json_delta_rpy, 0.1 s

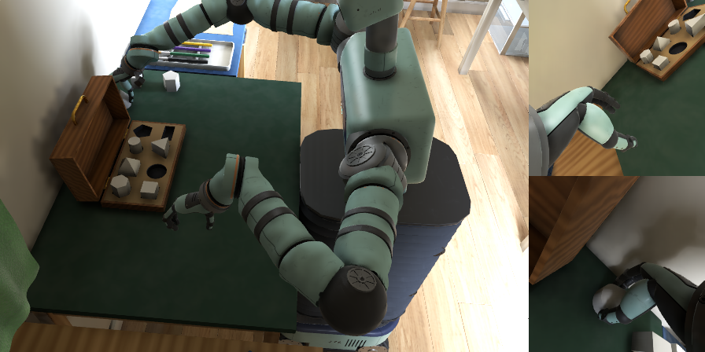R 741 -239 835, 0 0 -100, 100 -5 0, 42, tips 13 10 105, 18 64 105, 3 64 105. L 435 281 963, 0 0 -100, -100 1 0, 55, tips 12 -6 105, 18 -73 106, 3 -73 105. Base. Camera 299 790 1728, -1 -65 -76, -100 -5 5

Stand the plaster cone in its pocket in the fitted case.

{"right": {"position": {"x": -0.1, "y": 0.0, "z": 2.5}, "grip": 0.34}, "left": {"grip": 0.69}}
